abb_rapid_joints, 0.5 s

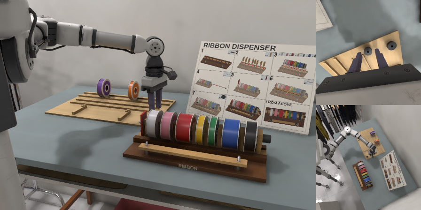R joints -43 94 100 98 87 80 38, 762 -45 44, 1 0 -100, -100 3 -1, 39. Torso joints 609. Base. Camera -62 -500 383, 83 45 -33, 47 -88 -2
MoveAbsJ [-43.4,94.2,99.8,98.2,87.5,79.7,37.6], vmax, fine, tool0;
g_MoveTo 38.9;
Set_torso [608.6];
Set_base [0.0,0.0,0.0];

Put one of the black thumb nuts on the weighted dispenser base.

MoveAbsJ [-42.9,92.7,101.5,97.5,89.1,78.2,37.6], vmax, fine, tool0;
